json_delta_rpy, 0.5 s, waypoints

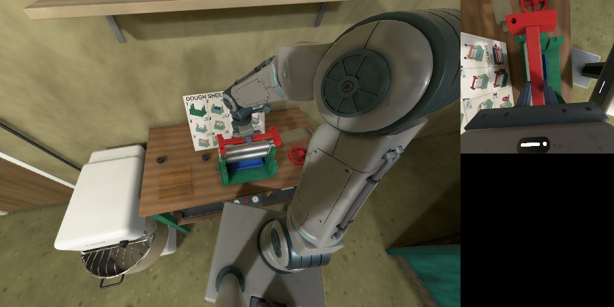R 414 171 228, 11 -23 -97, -92 -38 -1, 23. Base. Head 11 56. Camera -7 164 735, 54 11 -83, 20 -98 0

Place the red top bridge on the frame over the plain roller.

{"arm": {"position": {"x": 0.8, "y": -2.2, "z": -0.2}, "rotation": {"roll": -0.4, "pitch": -0.2, "yaw": 0.1}, "grip": 0.12}, "base": {"forward": 0.2, "left": 0.0, "turn_left": 0.0}}
